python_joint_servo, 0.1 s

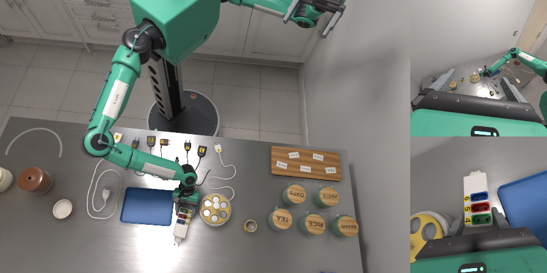R joints 74 65 -109 96 -147 65 120, 595 -544 26, 39 -51 -77, -85 -51 -10, 62. L joints 87 19 -28 91 -81 85 -16, 569 19 687, 13 -91 -40, -99 -8 -15, 110. Torso joints 739. Camera 753 -627 1231, -26 32 -91, 74 68 2
right.servo_j([1.291, 1.133, -1.908, 1.681, -2.573, 1.127, 2.093])
right.gripper.move(0.062)
left.servo_j([1.526, 0.334, -0.497, 1.590, -1.412, 1.478, -0.274])
left.gripper.move(0.110)
torso.move(0.739)

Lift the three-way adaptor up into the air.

right.servo_j([1.290, 1.132, -1.908, 1.680, -2.571, 1.127, 2.093])
right.gripper.move(0.022)
left.servo_j([1.527, 0.333, -0.498, 1.588, -1.412, 1.478, -0.276])
